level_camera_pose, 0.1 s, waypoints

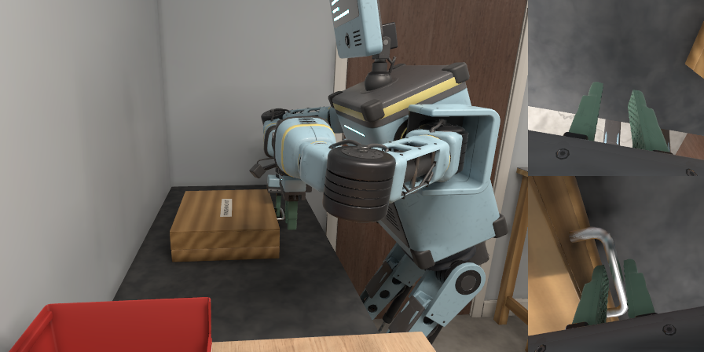R 61 460 1146, -7 100 0, 99 7 8, 18. L 65 354 828, 0 100 1, -6 -1 100, 28. Base. Camera 1332, 0 28 96, 100 0 0
R515615537493600500599507508018 L516589457500600501494499600028 B500500500

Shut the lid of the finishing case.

R515615536493600500600507507018
